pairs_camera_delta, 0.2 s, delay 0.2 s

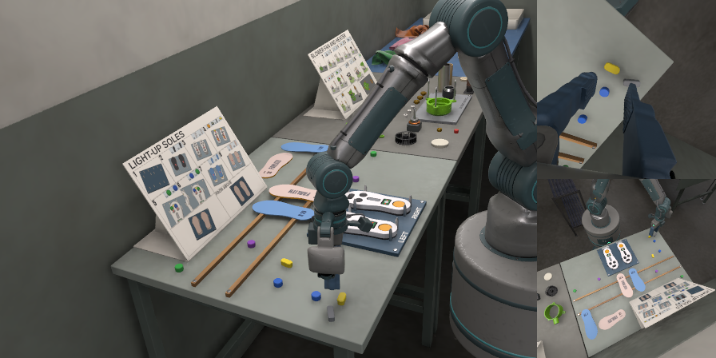R 136 219 1108, 7 92 39, -20 40 -90, 46. Base. Camera 1594, -10 -88 -46

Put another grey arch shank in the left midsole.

position x=-10 y=+54 z=-17 rotation rx=-1.9 ry=-9.1 rz=-4.8 | base forward=+0 left=+0 turn_left=+0.0
